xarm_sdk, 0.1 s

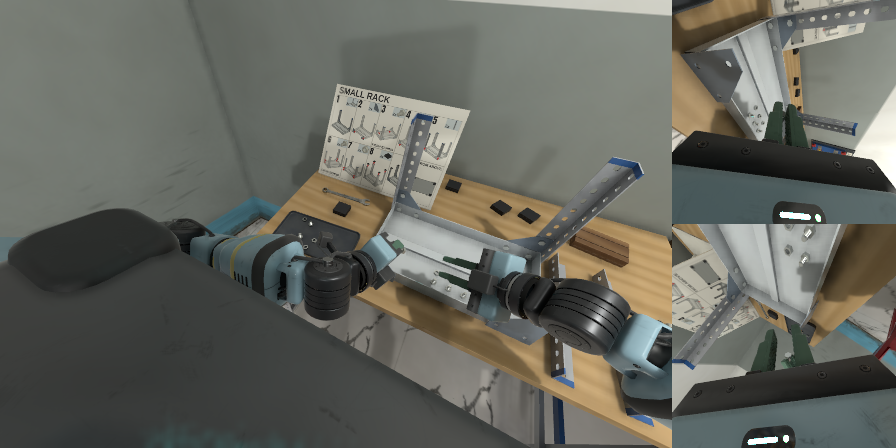R 477 -40 134, 41 70 -59, -75 -11 -65, 22. L 458 73 154, 87 -27 -41, 29 -38 88, 6. Base. Head 28 49. Camera 133 37 575, 58 31 -75, 47 -88 0
right.set_servo_cartesian([477.4, -39.7, 134.0, -132.1, 28.7, -53.9])
right.set_gripper_position(168)
left.set_servo_cartesian([458.5, 72.9, 154.2, 115.1, -14.6, 66.0])
left.set_gripper_position(48)
base.move(0.0, 0.0, 0.0)
head.move(28.3, 48.7)

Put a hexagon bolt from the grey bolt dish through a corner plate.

right.set_servo_cartesian([477.7, -39.8, 133.9, -132.1, 28.7, -53.9])
left.set_servo_cartesian([470.4, 25.2, 138.4, 107.4, -11.7, 65.8])
left.set_gripper_position(1)
base.move(0.0, -0.2, 0.0)
